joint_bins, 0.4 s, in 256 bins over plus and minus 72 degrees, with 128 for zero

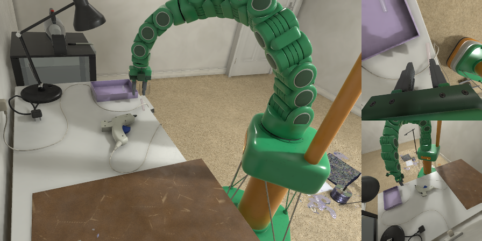R joints -29 13 30 18 -51 20 -110, 698 -33 827, 1 -1 -100, -84 -54 0, 36. Camera 265 943 1388, 18 -82 -54, -94 -30 15

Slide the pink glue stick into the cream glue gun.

136 128 125 134 120 123 145 97
